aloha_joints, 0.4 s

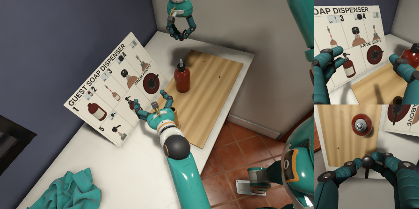R joints -12 130 22 74 128 -90 20, 434 -517 275, 0 0 -100, 93 -38 0, 15, tips 0 -16 144, 12 17 146, -12 16 146. L joints 86 16 -56 80 -133 28 -71, 563 -270 208, 41 -88 -24, -91 -42 -1, 84, tips 0 51 145, 12 -50 147, -12 -50 147. Torso joints 450. Base. Camera 431 97 765, 16 -51 -84, -98 -3 -17
[1.503, 0.285, -0.972, 1.402, -2.322, 0.489, -1.235, 0.67, 0.000, 0.051, 0.145, 0.012, -0.050, 0.147, -0.012, -0.050, 0.147, -0.201, 2.276, 0.384, 1.289, 2.237, -1.568, 0.353, 0.12, 0.000, -0.016, 0.144, 0.012, 0.017, 0.146, -0.012, 0.016, 0.146, 0.450, 0.000, 0.000, 0.000]

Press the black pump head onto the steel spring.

[1.504, 0.285, -0.972, 1.401, -2.321, 0.488, -1.236, 0.68, 0.000, 0.052, 0.145, 0.012, -0.051, 0.146, -0.012, -0.051, 0.147, -0.332, 2.298, 0.542, 1.312, 2.224, -1.542, -0.426, 0.01, 0.000, 0.009, 0.132, 0.012, -0.003, 0.138, -0.012, -0.003, 0.138, 0.450, 0.000, 0.000, 0.000]
